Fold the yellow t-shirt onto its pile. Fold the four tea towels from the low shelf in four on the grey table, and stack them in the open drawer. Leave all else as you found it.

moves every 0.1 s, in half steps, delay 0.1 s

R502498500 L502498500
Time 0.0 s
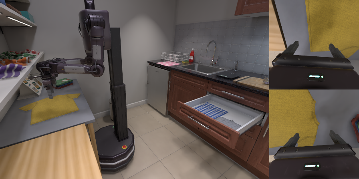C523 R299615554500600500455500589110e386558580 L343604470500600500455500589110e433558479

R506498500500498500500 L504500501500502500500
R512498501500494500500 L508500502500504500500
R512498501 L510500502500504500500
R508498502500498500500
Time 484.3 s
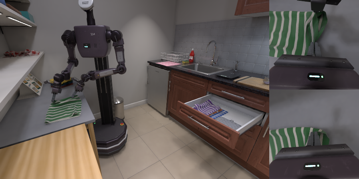C523 R315634505467590471458513590001e331568609 L351634522445575463458513590003e466579564

R512468476503500503500 L512470476503500503500
R511474482 L511476482
R507482487502500500500 L507484489502500500500
L503490497
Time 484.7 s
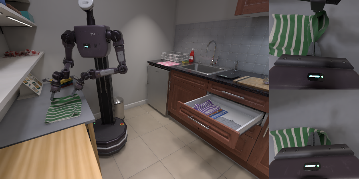C523 R317629500466590473458511590001e322569601 L353628517444575465458511590003e469578564

L502494500
hold
hold
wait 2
R500498500
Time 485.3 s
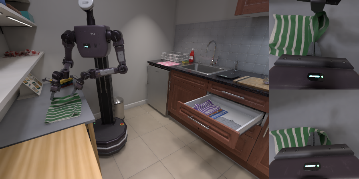C523 R317628500466590473458511590001e321569600 L353627517444575465458511590003e469578564

R500498498
hold
hold
hold
R504494499 L502496499
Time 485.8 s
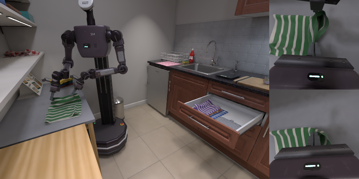C523 R317628499466590473458511590001e322569599 L353627517444575465458511590003e469578564

R505490495 L505492495
R507488489 L507490489502500500500
R510484484501500502500 L508486485
R511480480 L509482482501500502500
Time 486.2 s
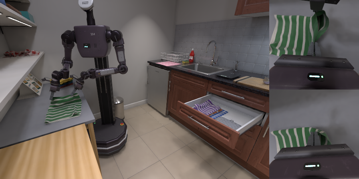C523 R318626498466590473458511590001e320569597 L354626515444575465458510590003e469578563

R512478478504500501500 L510482478503500503500
R515478473 L513482474
R516478469504498501500 L513480472504498501500
R517478467 L516482469
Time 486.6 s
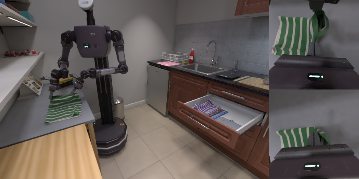C523 R320622492465590475458508590001e313569588 L355622510443575467457508590003e470578564

R517480465504498501500 L514484469503500503500
R519484466 L514488469503500503500
R519488466503500503500 L514494469503498503500
R519494466 L517498467
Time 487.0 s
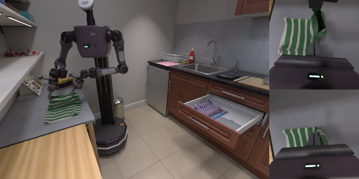C523 R324618484465591477456505590001e311569577 L358619503443575468457505590003e469578565

R518496463502500500500 L517500467504500501500
R520500464504498501500 L515502467504500501500
R518504463 L515508467503500503500
R518508461504500501500 L517512465503500503500
